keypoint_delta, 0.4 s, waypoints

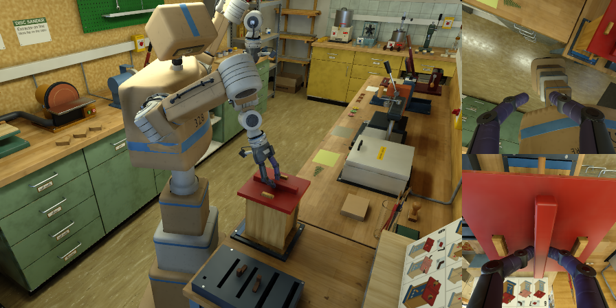R 150 616 859, 38 91 -19, 50 -3 86, 12, tips 0 -12 145, 0 17 146. L 83 388 1195, 0 100 0, -14 0 -99, 30, tips 0 23 146, 0 -23 146. Base. Camera 813, 0 51 86, 100 -1 0

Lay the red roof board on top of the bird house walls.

R500510500506499511494500490t500535476i500449459 L501500499498500496499500505i500499500 B500500500
